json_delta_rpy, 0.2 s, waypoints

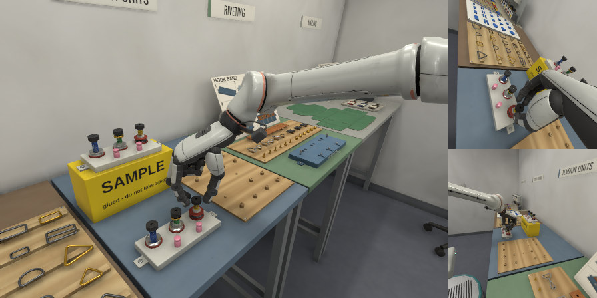R 633 -75 70, 0 0 -100, 88 48 0, 28, tips 21 42 176, 34 91 178, 9 91 178, -14 57 94, -31 55 84. Camera 369 363 441, 37 -83 -42, -90 -43 5

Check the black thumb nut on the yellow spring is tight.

{"arm": {"position": {"x": 0.2, "y": 0.1, "z": 0.4}, "rotation": {"roll": 0.1, "pitch": 0.0, "yaw": -0.2}, "grip": 0.20, "thumb": {"thumb_x": 0.1, "thumb_y": 1.6, "thumb_z": 0.0}, "index": {"index_x": 0.0, "index_y": -2.0, "index_z": 0.0}, "middle": {"middle_x": 0.0, "middle_y": -1.6, "middle_z": 0.0}, "ring": {"ring_x": -0.1, "ring_y": 1.2, "ring_z": -1.1}, "little": {"little_x": 0.6, "little_y": 0.1, "little_z": -0.5}}}
